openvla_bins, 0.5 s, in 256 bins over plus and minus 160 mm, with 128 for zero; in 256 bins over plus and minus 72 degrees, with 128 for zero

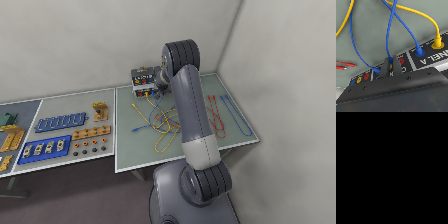R -28 -132 935, 3 21 98, -100 -6 4, 11. Base. Camera 753, 0 -57 -82

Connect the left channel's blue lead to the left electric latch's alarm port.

75 102 83 148 112 108 1 128 128 128
